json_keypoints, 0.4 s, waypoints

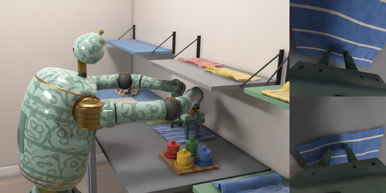R 671 -90 793, 0 2 -100, -100 5 0, 42. L 678 86 793, 0 -1 -100, -100 4 0, 40. Base. Camera -149 -1397 1408, 38 89 -26, 92 -40 1
{"right": {"points": [671.2, -91.9, 913.2, 702.6, -91.1, 793.3, 640.3, -87.9, 793.2]}, "left": {"points": [678.2, 86.9, 913.1, 648.2, 87.1, 793.1, 708.6, 84.6, 793.2]}, "base": [0.0, 0.0, 0.000]}

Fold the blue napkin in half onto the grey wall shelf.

{"right": {"points": [672.5, -91.8, 909.5, 703.4, -91.1, 789.4, 640.9, -87.8, 789.6]}, "left": {"points": [678.4, 87.0, 909.4, 647.6, 87.1, 789.3, 709.9, 84.7, 789.5]}, "base": [-0.1, 0.0, 0.000]}
